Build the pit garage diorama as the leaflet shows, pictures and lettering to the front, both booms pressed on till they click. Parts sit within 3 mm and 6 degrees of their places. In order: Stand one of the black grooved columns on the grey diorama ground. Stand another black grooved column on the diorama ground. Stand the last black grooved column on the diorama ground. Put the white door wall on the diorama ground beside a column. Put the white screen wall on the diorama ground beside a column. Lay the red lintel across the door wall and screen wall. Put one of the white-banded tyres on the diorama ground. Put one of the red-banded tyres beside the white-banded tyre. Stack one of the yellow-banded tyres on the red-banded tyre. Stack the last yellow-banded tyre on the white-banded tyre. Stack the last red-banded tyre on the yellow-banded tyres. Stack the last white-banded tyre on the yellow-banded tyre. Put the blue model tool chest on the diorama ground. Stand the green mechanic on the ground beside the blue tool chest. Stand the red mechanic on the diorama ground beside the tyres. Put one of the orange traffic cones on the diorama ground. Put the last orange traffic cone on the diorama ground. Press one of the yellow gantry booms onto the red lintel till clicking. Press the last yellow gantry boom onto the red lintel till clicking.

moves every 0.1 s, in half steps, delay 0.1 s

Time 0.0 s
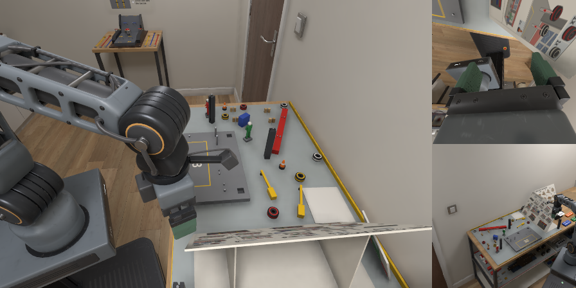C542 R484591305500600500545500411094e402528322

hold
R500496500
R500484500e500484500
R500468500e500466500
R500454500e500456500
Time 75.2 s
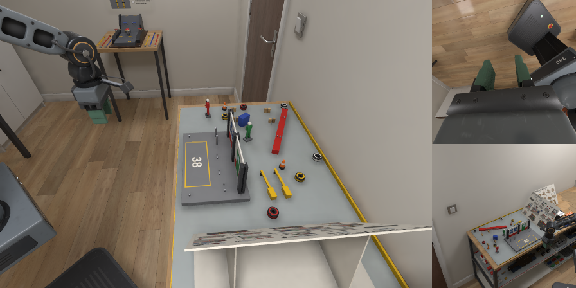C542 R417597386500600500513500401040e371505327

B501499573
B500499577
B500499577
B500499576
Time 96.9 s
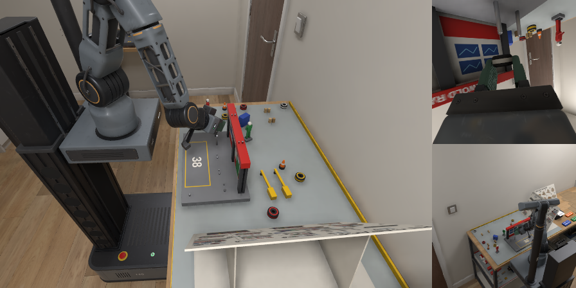C542 R504621408550561561423500564031e448512393

R502516504
hold
hold
hold
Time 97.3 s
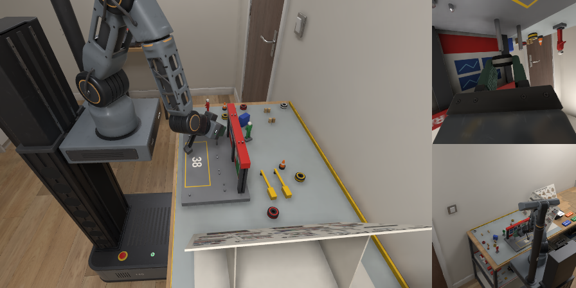C542 R505626409550562561423500564031e453515391

R500502500
R500506500
R500508500
R500510500
R498510501
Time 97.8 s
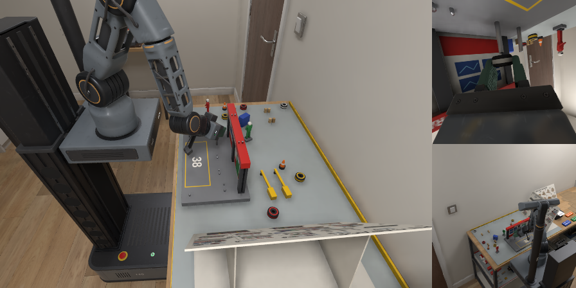C542 R505627409550562561423500564031e454516391

R498510501
R500508500
R500508500
R500508500
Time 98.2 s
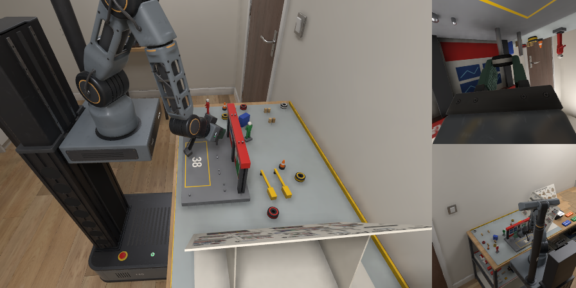C542 R505629410550562561423500564031e456517390

hold
hold
hold
R500516500
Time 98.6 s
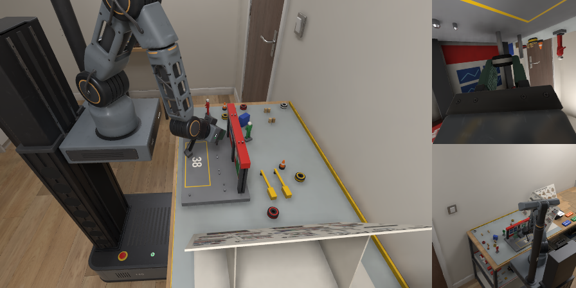C542 R505630410550562561423500564031e457518390

R500534500
R500538500
R500532500
R500524500
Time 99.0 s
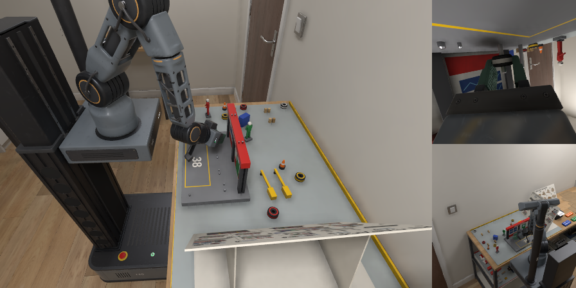C542 R505637409550561561423500564031e463524387

R500516500
R500508500
hold
hold
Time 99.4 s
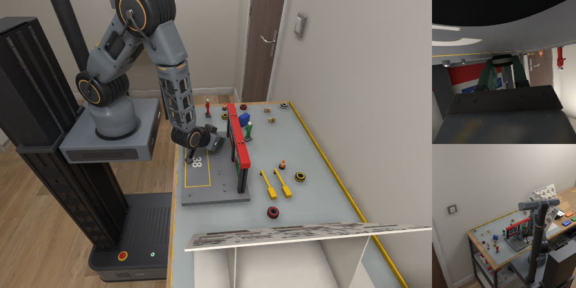C542 R504639410551561561423500564031e464525386

R500500500500500500500
hold
hold
hold
R500500500500500500514
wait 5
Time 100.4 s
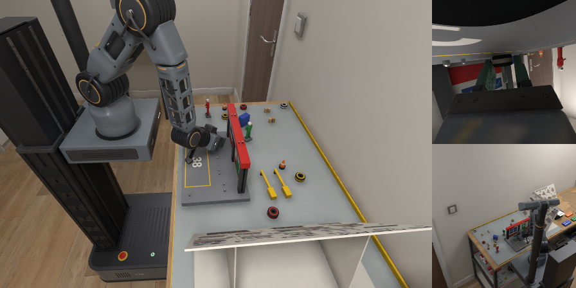C542 R504639410551561561423500564041e464525386

R497496495
R487486484
R478472480500498500500
R475458491498492501500
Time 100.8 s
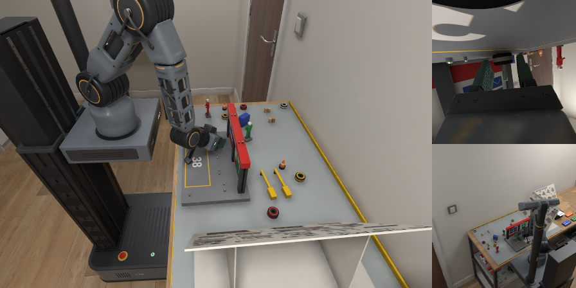C542 R503638408551561561423500564045e462524385

R477442513498484501500
R478422544496474500500
R482410571494464501500
R495412594493454499500
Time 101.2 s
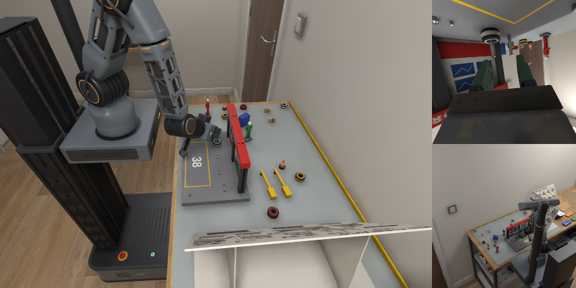C542 R498625411543563565416501555045e451514391

R512426605493448499500
R531448615491444500500
R545476619491440500500
R554508619491438500500
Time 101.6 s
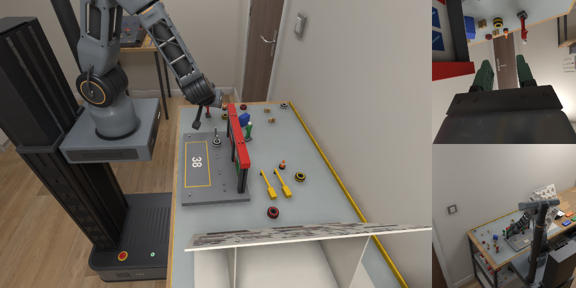C542 R501609433518567572402504521045e441508405

R557536612493440499500
R557560603493440499500
R556578593493442499500
R561588583493446499500
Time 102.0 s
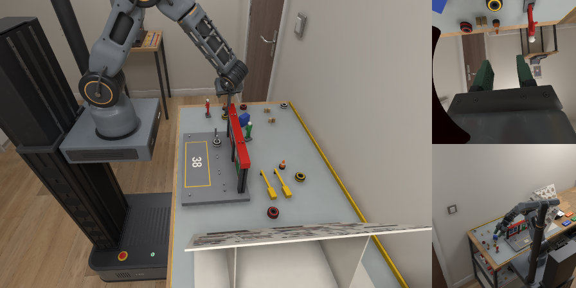C542 R512615457485572567403504475045e461518415

R567586572493452499500
R576578563493460499500
R574564548496470500500
R560544533499480498500
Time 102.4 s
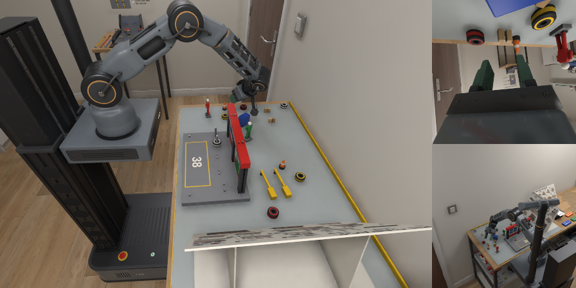C542 R527633473463576553419501442045e480544428

R540526519499490498500
R518510508500496500500
hold
R501502502
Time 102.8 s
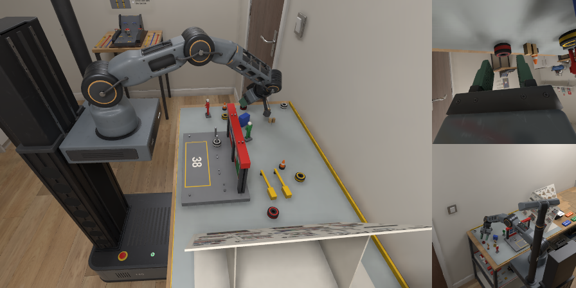C542 R536639477457577548425500434045e486560431

hold
hold
R494512506
R486522512
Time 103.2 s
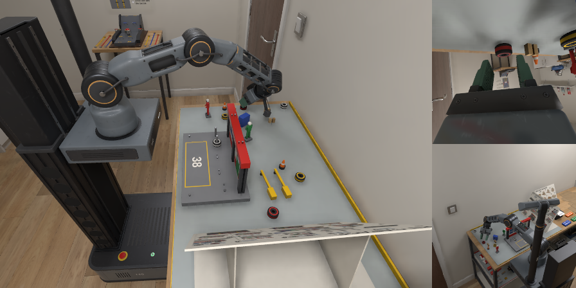C542 R536639477458577548425500434045e486560431

R485524515
R488520511
R492514507
R494510506
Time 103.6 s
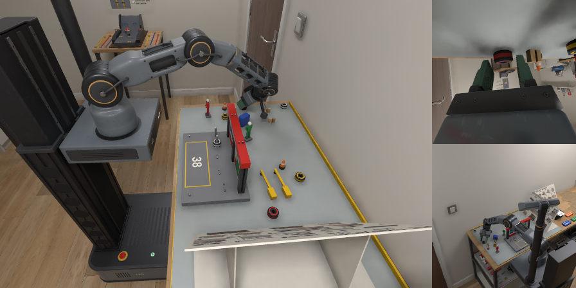C542 R534644480458577548425500434045e486561433

R497506504
hold
hold
hold
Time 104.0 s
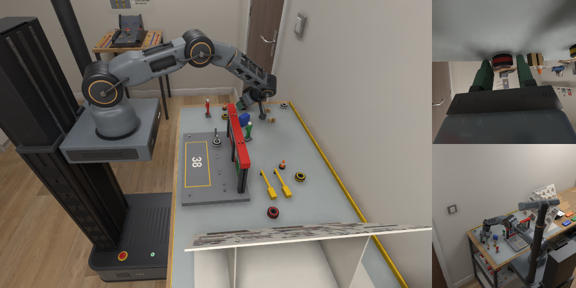C542 R533645481458577548425500434045e486562434

R500500500500500500460
R500500500500500500460
R500500500500500500460
hold
R500500500500500500460
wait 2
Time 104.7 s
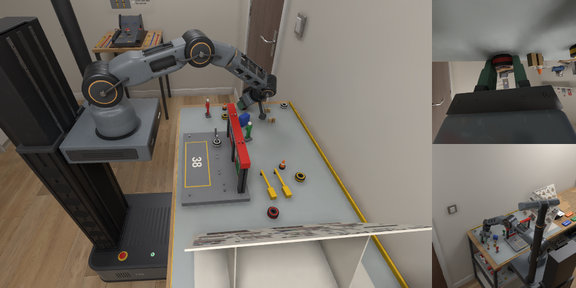C542 R533645481458577548425500434032e486562434

hold
R499488498500496500500
R496466493500486500500
R487450480502468499500
R473446463500448500500
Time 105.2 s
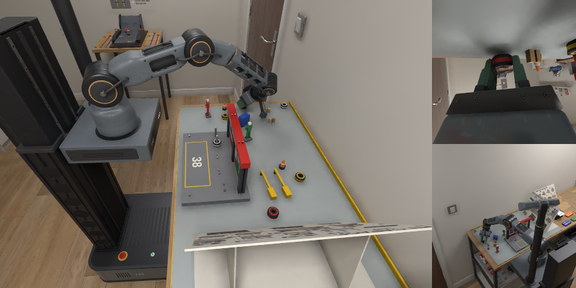C542 R533642480455577546428500431032e486561434

R465454449498434501500
R461462442498426501500
R460472440498422501500
R463478441498422501500
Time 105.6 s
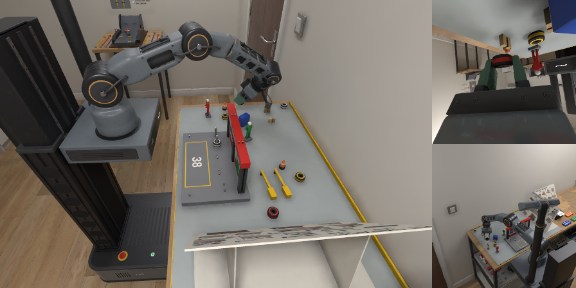C542 R526632470440577522466501406032e484556434

R465484441498424501500
R469484444498424501500
R470486446498422501500
R471488447498422501500
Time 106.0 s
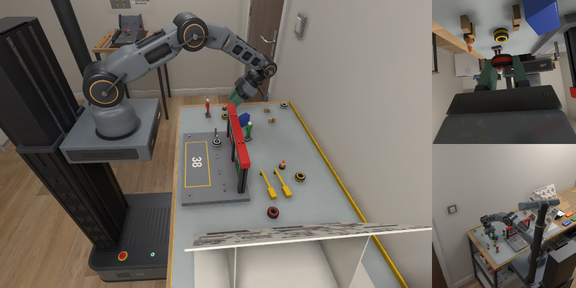C542 R518628458438577486522500403032e480549437

R471490447500422500500
R474490448500422500500
R475492450497424499500
R474494453497424499500
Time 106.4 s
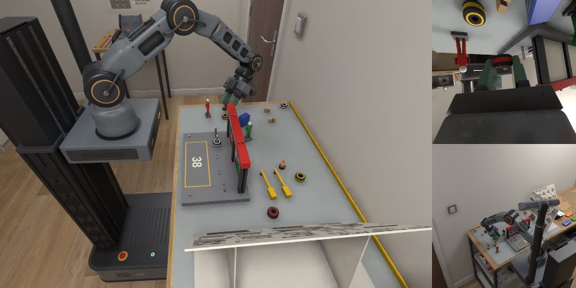C542 R512626446456577454572500431032e472538438

R474494453500422500500
R472496454500422500500
R472498454498422501500
R474500453498424501500
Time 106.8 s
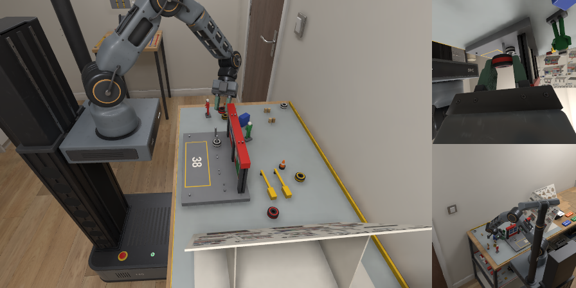C542 R506625436489577437598499482032e461525437

R480502447500426500500
R489504438500428500500
R499506441500438500500
R509510454500454500500
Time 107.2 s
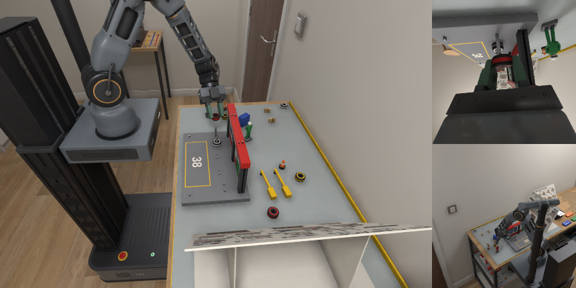C542 R502625424524577440593500537032e451515431

R511510471500472500500
R507504487
R503500496499498498500
hold
